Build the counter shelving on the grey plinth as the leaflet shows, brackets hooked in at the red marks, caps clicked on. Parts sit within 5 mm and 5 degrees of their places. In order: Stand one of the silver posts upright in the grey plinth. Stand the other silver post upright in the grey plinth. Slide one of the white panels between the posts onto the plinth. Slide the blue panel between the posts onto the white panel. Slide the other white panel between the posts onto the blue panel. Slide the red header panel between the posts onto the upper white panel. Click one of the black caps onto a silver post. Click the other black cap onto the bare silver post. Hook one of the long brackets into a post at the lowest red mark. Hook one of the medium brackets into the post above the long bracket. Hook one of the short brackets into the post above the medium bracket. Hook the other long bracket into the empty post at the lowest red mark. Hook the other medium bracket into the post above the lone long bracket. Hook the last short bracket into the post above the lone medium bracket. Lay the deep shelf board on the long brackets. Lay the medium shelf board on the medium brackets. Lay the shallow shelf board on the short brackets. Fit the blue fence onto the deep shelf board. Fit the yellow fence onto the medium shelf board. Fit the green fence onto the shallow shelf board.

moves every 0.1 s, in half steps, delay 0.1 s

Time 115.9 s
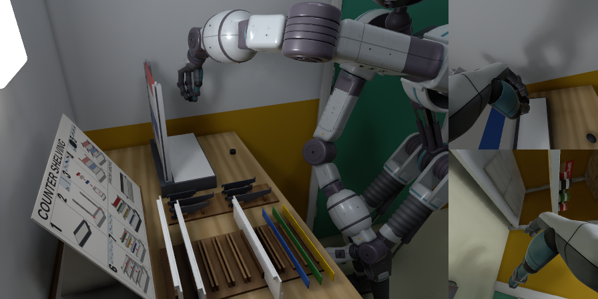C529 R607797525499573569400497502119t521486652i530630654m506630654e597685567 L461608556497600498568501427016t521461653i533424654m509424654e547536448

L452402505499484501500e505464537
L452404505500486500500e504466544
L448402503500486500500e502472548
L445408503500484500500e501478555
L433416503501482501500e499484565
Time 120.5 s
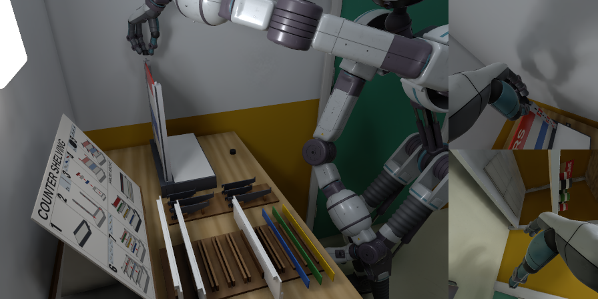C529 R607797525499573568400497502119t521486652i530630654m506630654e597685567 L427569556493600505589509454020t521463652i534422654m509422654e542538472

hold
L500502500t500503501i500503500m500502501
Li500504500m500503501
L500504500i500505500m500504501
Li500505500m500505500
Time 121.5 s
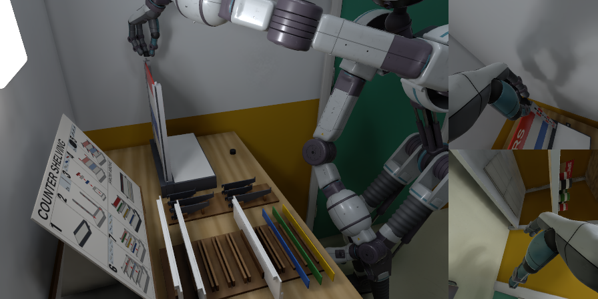C529 R607797525499573568400497502119t521486652i530630654m506630654e597685567 L427570556493600505589509454017t521464654i534427655m509426655e542539472

L496502501494500500500t501488497i499506498m500506497
L494506503487500498500t501488497i499508498m500508497
L494512506487500498500
L497514506489500500500
L497518500492500500500
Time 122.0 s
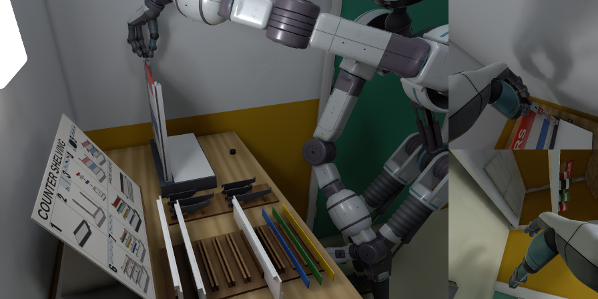C529 R607797525499573568400497502119t521486652i530630654m506630654e597685567 L426572557494600497589504454015t521464653i534429655m509427655e542539479

L499518499
L500518500
hold
L497516500
hold
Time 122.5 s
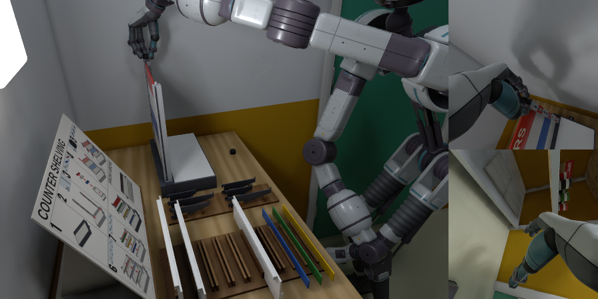C529 R607797525499573568400497502119t521486652i530630654m506630654e597685567 L426573556494600495589503454015t521464653i534430655m509428654e542539479

Li498505498m500505498
L499506501
L499496501e503492506
L499490501e504486507
L500484500e504490504
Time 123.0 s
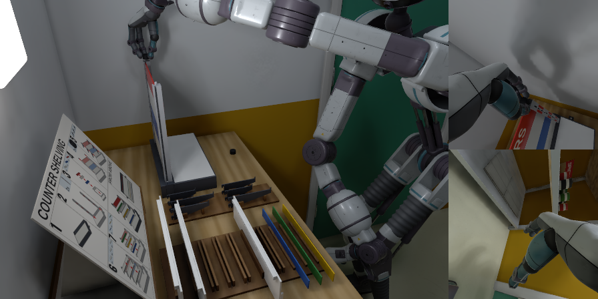C529 R607797525499573568400497502119t521486652i530630654m506630654e597685567 L425572556494600495589503454016t521464653i534429655m509427654e542538480

L500486500
Lt500487497i499506498
hold
hold
hold
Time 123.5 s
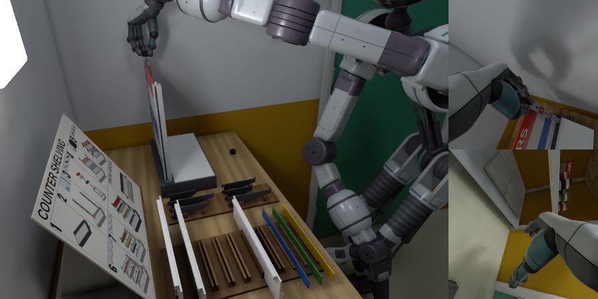C529 R607797525499573568400497502119t521486652i530630654m506630654e597684567 L425570556494600495589503454016t521464653i534429655m509427654e542537481

hold
L501502501496500499500
L499508504493500496500
L498514507493500496500
L500520506494500497500
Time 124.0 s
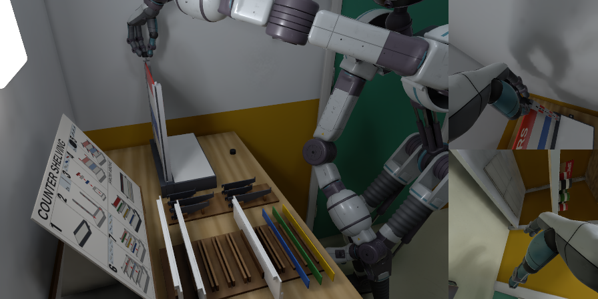C529 R607797525499573568400497502119t521486652i530630654m506630654e597684567 L425572557497600492589499454016t521464653i534429655m509427654e542538486

L500520500
L500516497
L500508497
hold
hold
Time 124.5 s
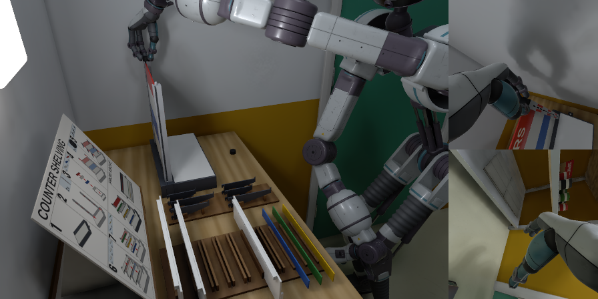C529 R607797525499573568400497502119t521486652i530630654m506630654e597684567 L426575557497599490589498454015t521464653i534429655m509427654e542539485

L499504501
Lt501490498i499505499m500505499
Lt500497499i500502499m500502499
Lt500501500i500499500m500500499
L499502501m500499500
Li500499500
Lt500501500i500499500m500499500
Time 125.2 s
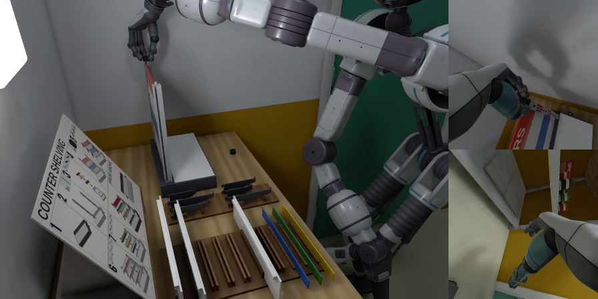C529 R607797525499573568400497502119t521486652i530630654m506630654e597684567 L425575557497599490589498454019t521466653i534428655m509426654e542539486

Lt500503500i500497500m500497500
L501490499t500505500i500491500m500492500
L501480499t501503500i499491500
L501474499t501500500m500496500
L504480499t501497500
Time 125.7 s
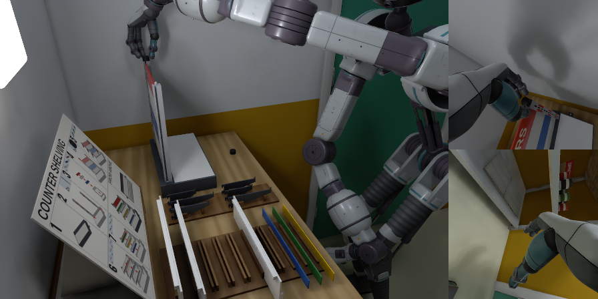C529 R607797525499573568400497502119t521486652i530630654m506630654e597684567 L426571557497599490589498454031t521469653i534418655m509418654e543538487

L503488500
Lt500498500
hold
Li500501500
Lt500497500i500502500m500502500
L501502499t500494500i500505500m500505500
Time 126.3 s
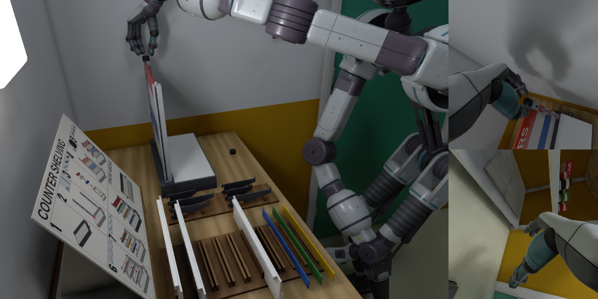C529 R607797525499573568400497502119t521486652i530630654m506630654e597684567 L426570557497599490589498454027t521466653i533418655m509418654e543537487

Li500505500
L500500500t500495500i500506500m500505500
Lt500495500i500506500m500505500
Lt500495500i500506500m500505500
L500502500t500495500i500506500m500505500
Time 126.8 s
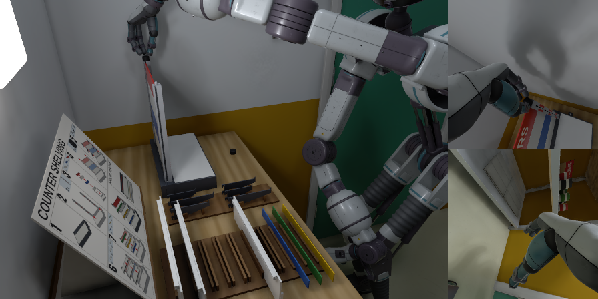C529 R607797525499573568400497502119t521486652i530630654m506630654e597684567 L426570557497599490589498454010t522457654i534428655m509426655e543537487

L500500500t500495500i500506500m500505500
Lt500495500i500506500m500505500
L500500500t500495500m500506500
L500504500t500495499i499504499m499503499
L500510500t502479492i498511495m499510495
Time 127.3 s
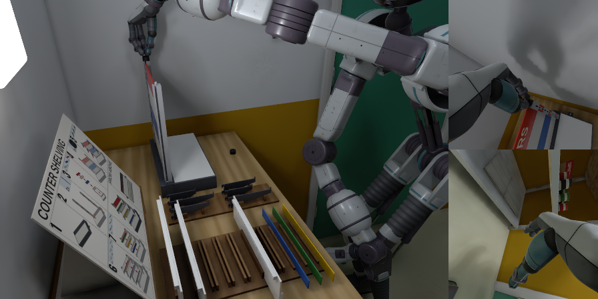C529 R607797525499573568400497502119t521486652i530630654m506630654e597684567 L426570557497599490589498454000t522450654i533435655m509434654e543537486

L500516500t504466484i496517492m498516491
L499522499t506459478i495520490m498519489
L497528497t505465482i494519492m497515492
L494534497t504470485i496517493m498513493e497508491
L493544498t503474488i495514494m498510495
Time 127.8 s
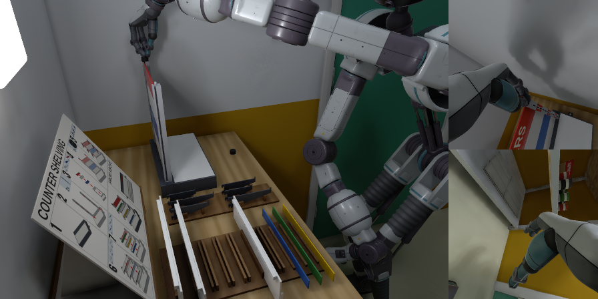C529 R607796525499573569400497502119t521486652i530630654m506630654e597684567 L427572556496599491589499454000t523445652i537441653m511438652e542538485

L490552498499500499500t502478490i493508496m497508496
L487558498t502481492i494507497m498506498
L487560498t503480492i496510496m499507498
Lt503480491i497511495
Lt504479491i497512495m499508498
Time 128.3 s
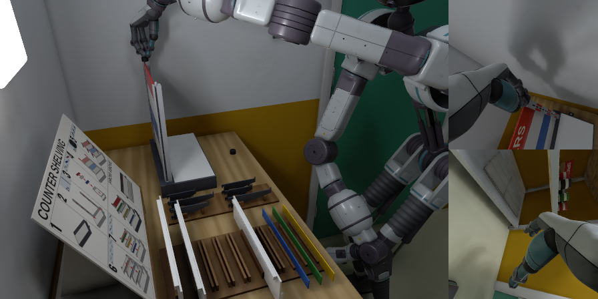C529 R608796525499573569400497502119t521486652i530630654m506630654e597685567 L427572556495599490589500454000t521445652i534439654m508438650e542538485

Lt504478491
L486556500i496511495
L486538500t503487494i497504497m500501500
L487520501t502506500i500491500m501489503
L490502501t501519502i502481502m502482504
L494486500t501520503i502484502m502481505
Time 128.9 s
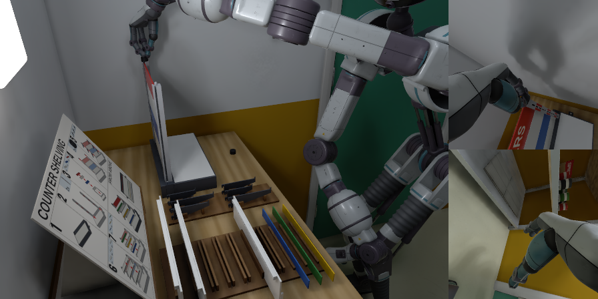C529 R607797525499573568400497502119t521486652i530630654m506630654e597685567 L426572557496599490589498454000t521446651i534434653m508436650e542538486

L497484497t500516502i501487501m501482505
Lt500506500i498496499
Lm500499500
L499502501m500503499
hold
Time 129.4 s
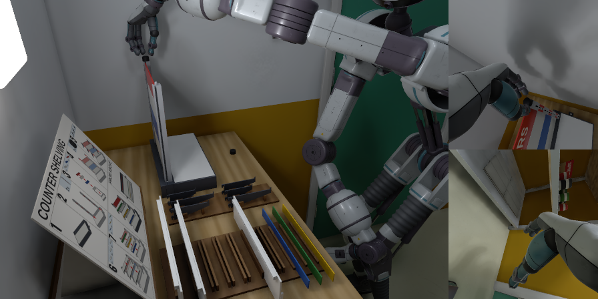C529 R607796525499573568400497502119t521486652i530630654m506630654e597685567 L426570557497599490589498454027t522465653i533419655m509416655e543537487

L499506501
L500512500
L501520499
L500522497
L499520499
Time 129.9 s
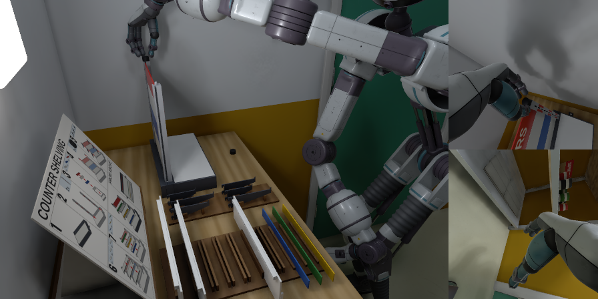C529 R607796525499573568400497502119t521486652i530630654m506630654e597685567 L426573557497599490589498454026t522465653i533419654m509419654e542539485

L500512500
hold
L500500500
hold
Lt500499500i500501500m500502500
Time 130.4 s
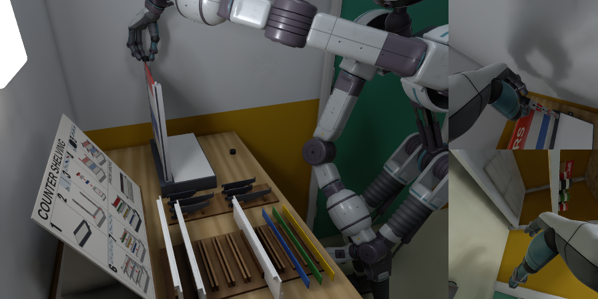C529 R607796525499573568400497502119t521486652i530630654m506630654e597685567 L426575557497599490589498454026t522465653i533419654m509419654e542539485

Lt500496500i500505500m500505500
L500502500m500505500
Lt500496500i500505500m500505500
Lt500501500i500505500m500501500
Lt499500500i500501500
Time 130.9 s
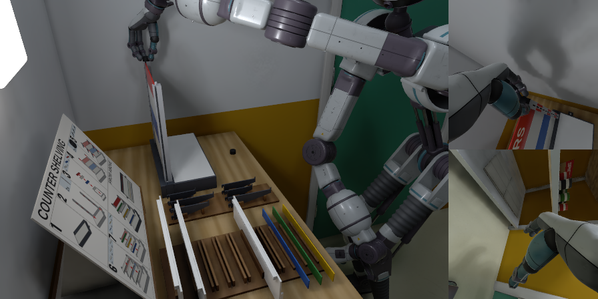C529 R607797525499573568400497502119t521486652i530630654m506630654e597685567 L426575557497599490589498454019t522464653i533425655m509423655e542539485

Lt500493498i500502499m500504498
Lt501486496i499504498m499506497
L500500500i499505498
L500492500t501488497m500506498e504488504
L500486500m500506498
L500486500t501488497i499506498m500507498
Lt501486496i499507498m499508497
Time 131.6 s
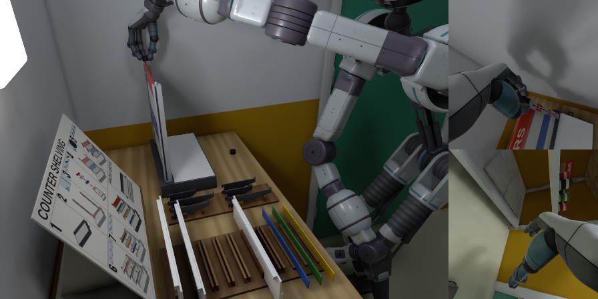C529 R607797525499573568400497502119t521486652i530630654m506630654e597684567 L426574557497599490589498454016t522461653i533425654m509424654e542538486

Lt501484496i499508498m499509497
Lt502483495m500509496
L503498500t501487496i499506498m500507497
L503506500t500496499i499502499m500502499
L501512499t500501500i500499500m499500500
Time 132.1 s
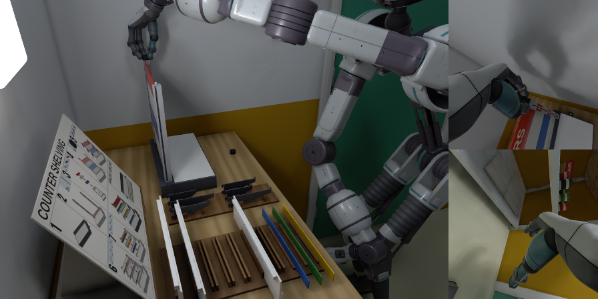C529 R607797525499573568400497502119t521486652i530630654m506630654e597684567 L426574557497599490589498454016t522461653i534425654m509424655e542538485

L500512500m500499500
Lt500501500i500499500m500499500
Li500499500m500499500
L500498500t500503500i500497500m500497500
L500482500t500504500i500496500m500496500
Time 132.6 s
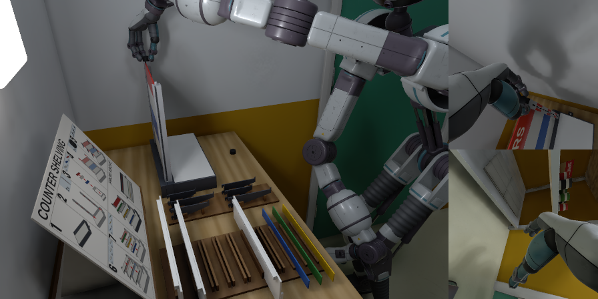C529 R607797525499573568400497502119t521486652i530630654m506630654e597684567 L426575557497599490589498454021t522464653i534423655m509422655e542539485

L500466500t500503500
L501460501t500501500i500497500m500497500
L501466501m500499500
L500480500
hold
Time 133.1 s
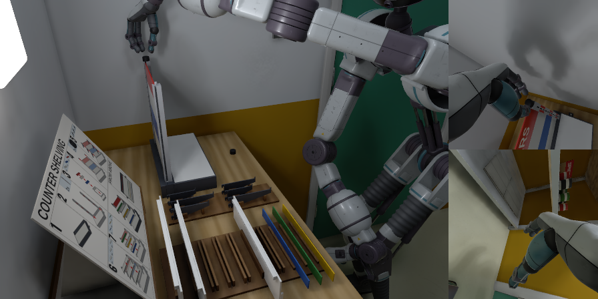C529 R607797525499573568400497502119t521486652i530630654m506630654e597684567 L426567557497599490589498454028t521466653i534418655m509418655e543536489

hold
hold
hold
hold
L521494502500504500500t500501500i500499500m500499500
L545486501501508499500
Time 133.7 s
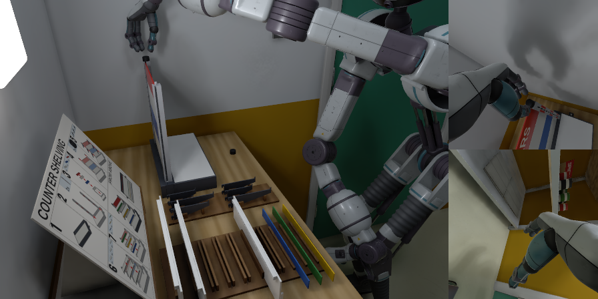C529 R607797525499573568400497502119t521486652i530630654m506630654e597684567 L426567557497599490589498454028t521466653i534418655m509418655e543535486

L572478497501510496500e510464418
L592474500503512494500e517458411
L603472503503514494500
L606476503502514493500
L606490500502514493500
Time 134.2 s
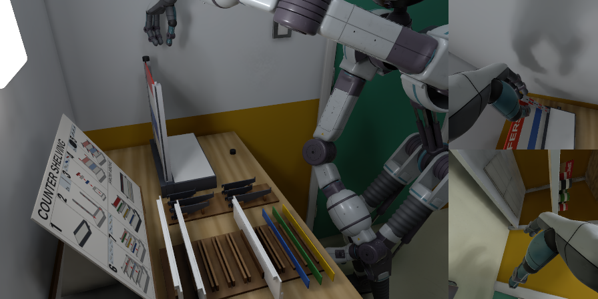C529 R607797525499573569400497502119t521486652i530630654m506630654e597685567 L448561558498600491583497444030t521467653i534417655m509417655e548526463

L605506499502514493500e520486425
L599530493503514494500e515498427
L591550490503512494500e511512431
L572576488503508494500e507524438
L555590488e504528449
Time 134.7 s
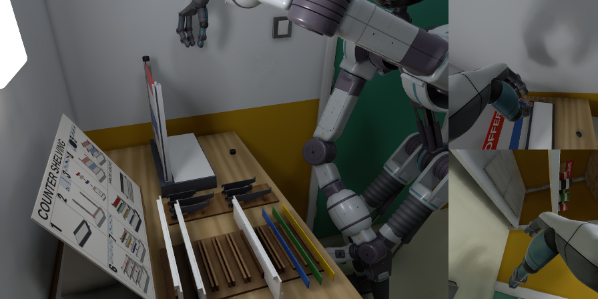C529 R607797525499573568400497502119t521486652i530630654m506630654e597684567 L475568557500600493576496435030t521467653i534417655m509417655e552527443

L541600488503502497500e498538458
L533604488e498542460
L530602488e498540466
L530602485503500500500e498540469
L528600486
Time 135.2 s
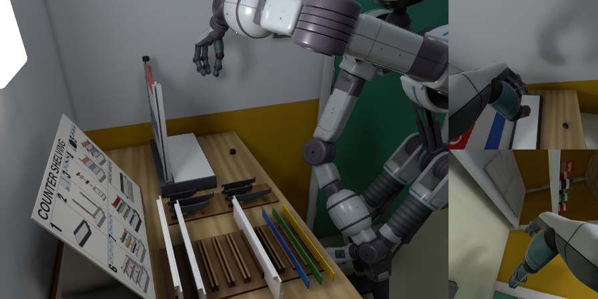C529 R607796525499573568400497502119t521486652i530630654m506630654e597684567 L485595554501600495575496434030t521467653i534417655m509417655e552537433

L530604485
L530602488501502501500e496546476
L528602486e499544476
L528602486503500500500e497550480
L530602488504500501500e499556476
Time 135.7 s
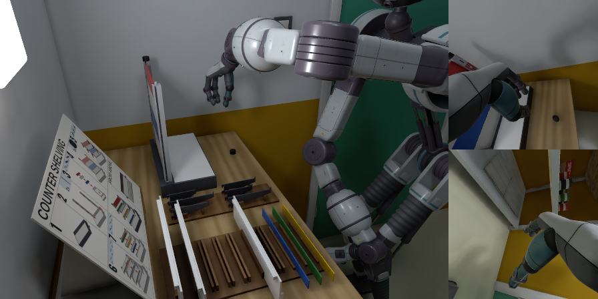C529 R607797525499573568400497502119t521486652i530630654m506630654e597685567 L493623550499600496574498433030t521467653i534417655m509417655e551550426

L528600486e499560479
L528604486504500501500e499568482
L526596489506502503500e502564482
L526586489
L521570490503500503500
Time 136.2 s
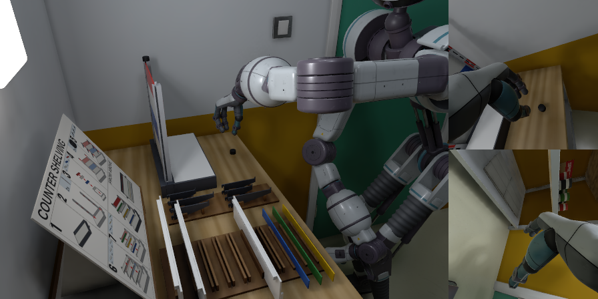C529 R607797525499573568400497502119t521486652i530630654m506630654e597685567 L501651547497600500574502432030t521467653i534417655m509417655e551567421

L513548493503500503500
L509526497
L503508500
hold
hold
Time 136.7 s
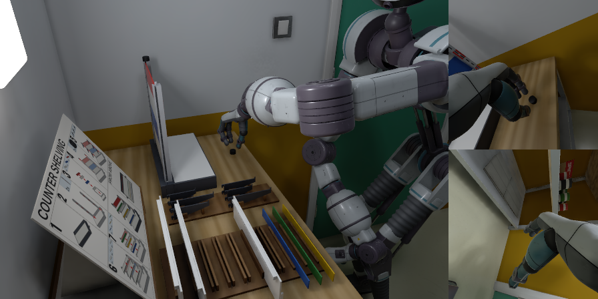C529 R607797525499573568400497502119t521486652i530630654m506630654e597685567 L503660546496600502574504432030t521467653i534417655m509417655e552573419

L500512511
L498526521500500497500e488512522
L500538523e487518527
L497540517
L500538508
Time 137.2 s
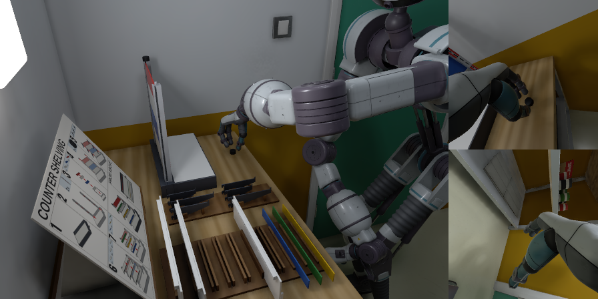C529 R607797525499573568400497502119t521486652i530630654m506630654e597685567 L503666550498600501574503432030t521467653i534417655m509417655e549578424

L500528503
L500514500500500500500
hold
hold
hold
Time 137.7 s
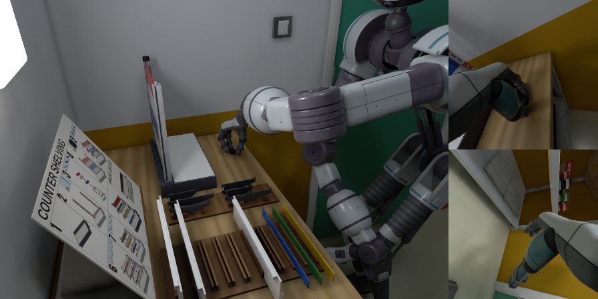C529 R607797525499573568400497502119t521486652i530630654m506630654e597685567 L503670550498600501573502432029t521467653i534417655m509417655e549580425

Lt500498501i500503500m500504500
L499504499t500496501i500505500m500506500
Lt500495500i500505500m500506500
L499502499t500494500i500505500m500506500
Lt500493499i500505500m500506499
